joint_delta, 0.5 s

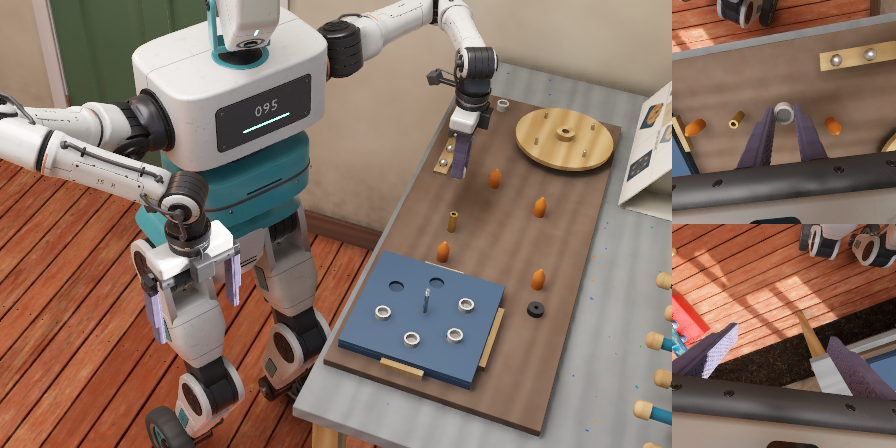R joints -22 128 28 125 120 -71 47, 350 -280 180, 0 0 -100, 0 100 0, 128. L joints 104 102 -96 134 -87 97 -117, 268 406 113, -1 0 -100, -50 87 0, 27. Torso joints 363. Base. Camera 1240 -733 1312, -56 47 -68, 61 79 4

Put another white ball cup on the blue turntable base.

R500499500500500500499500 L454252499498504427741492 B500500500
